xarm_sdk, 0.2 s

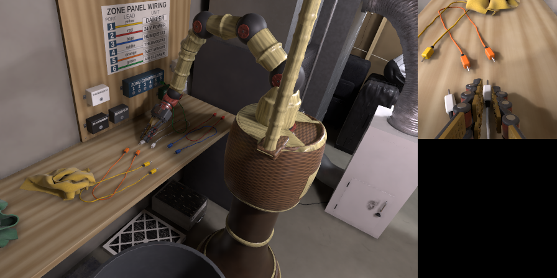R 602 156 889, 0 80 -60, 100 0 0, 13. Base. Camera -228 1006 1738, 39 -72 -58, -83 -55 12
arm.set_servo_cartesian([601.9, 156.1, 889.2, -179.8, -53.4, 90.0])
arm.set_gripper_position(82)
base.move(0.0, 0.0, 0.0)

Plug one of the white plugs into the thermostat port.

arm.set_servo_cartesian([602.6, 156.0, 914.1, -180.3, -53.6, 87.9])
arm.set_gripper_position(0)
base.move(-0.1, 0.0, 0.0)
